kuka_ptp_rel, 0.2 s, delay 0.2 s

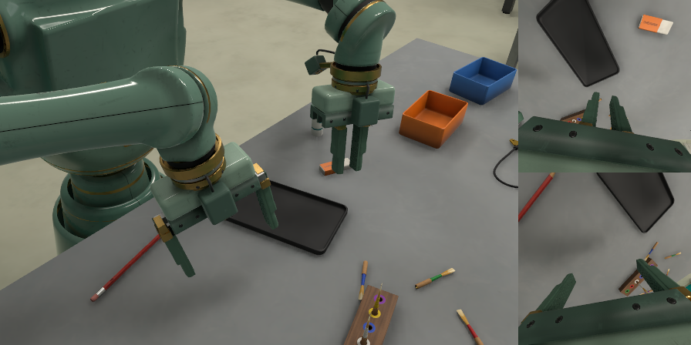R joints 108 37 -89 91 -116 95 -135, 595 -148 126, 15 18 -97, 31 92 22, 110. L joints 98 23 -75 82 117 -110 67, 609 88 125, 13 -15 -98, 44 89 -7, 20. Torso joints 217. Camera 918 -437 584, -53 57 -63, 73 68 0

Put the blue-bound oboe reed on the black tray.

R: PTP_REL {A1 0.87, A2 4.19, A3 0.06, A4 3.75, A5 0.47, A6 0.82, A7 -0.74}
L: PTP_REL {A1 -2.58, A2 -3.51, A3 2.99, A4 -7.05, A5 -4.89, A6 5.21, A7 -14.17}
